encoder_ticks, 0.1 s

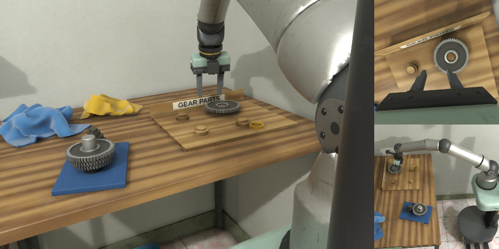R joints 10 59 -14 56 14 54 -8, 743 -209 92, 20 -6 -98, -26 -97 1, 51. Torso joints 486. Base. Camera -121 258 357, 85 -38 -35, -42 -90 -5
2163,2718,1890,2687,2212,2663,1952,51,486,0,0,2048

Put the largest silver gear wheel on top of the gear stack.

2203,2787,1886,2570,2220,2697,1971,51,486,0,0,2048
